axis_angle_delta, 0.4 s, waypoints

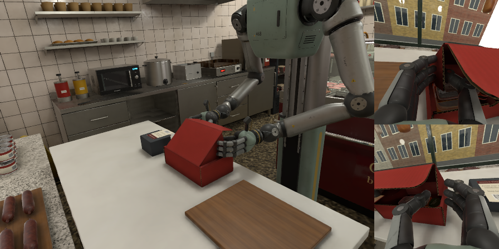R 467 -84 985, 91 41 -4, 40 -91 -8, 26, tips 0 -22 145, 23 24 147, 0 22 146, -23 24 146. L 480 153 980, 100 0 0, 0 -100 6, 0, tips 0 11 143, 23 -7 146, 0 -7 146, -23 -6 147. Base. Camera 885 822 1354, -37 -87 -33, -91 41 -8

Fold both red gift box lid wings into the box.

right position: 2.6 -7.1 1.3; rotation: -0.03 0.68 0.74 21.8; gripper: 6.1; thumb: 0.0 -2.0 0.0; index: 0.0 1.7 -0.1; middle: 0.0 1.7 0.0; ring: 0.0 1.6 0.0
left position: 0.0 -0.3 -0.1; rotation: -0.07 0.13 -0.99 0.3; thumb: 0.0 -1.4 -0.7; index: 0.0 0.5 -0.2; middle: 0.0 0.7 -0.4; ring: 0.0 1.1 -0.6
base: 0.0 0.0 0.0
